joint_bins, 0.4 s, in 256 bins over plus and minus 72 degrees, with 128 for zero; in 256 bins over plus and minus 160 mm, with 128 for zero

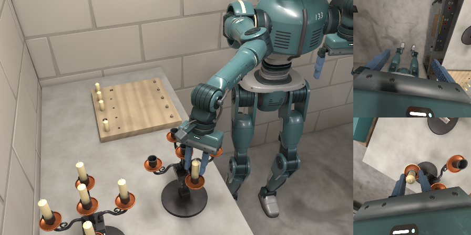R joints 104 -1 110 47 67 72 -11, 623 -465 1119, 19 -14 -97, -54 -84 2, 33. L joints 117 12 -89 85 -64 99 -105, 417 -4 1257, 0 0 -100, 0 -100 0, 110. Torso joints 492. Base. Camera 1214 -563 1780, -77 7 -63, 10 99 -2

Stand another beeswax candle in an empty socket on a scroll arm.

132 126 126 131 127 132 127 76 128 128 128 128 128 128 128 255 128 128 128 128
